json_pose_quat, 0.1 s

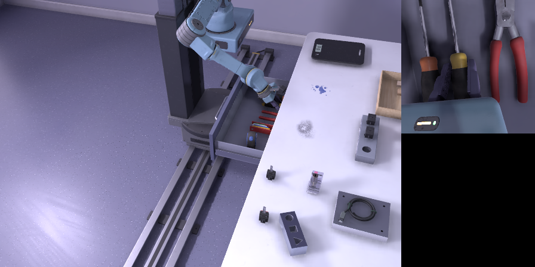R 459 -360 17, 63 3 -77, 3 -100 -1, 30. Base. Camera 715 -1776 1253, -30 65 -70, 93 36 -7
{"arm": {"position": [0.459, -0.360, 0.017], "rotation": [0.011, -0.941, -0.012, -0.337], "gripper": 0.030}, "base": [0.000, 0.000, 0.000]}

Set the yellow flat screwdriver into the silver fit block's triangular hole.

{"arm": {"gripper": 0.000}}
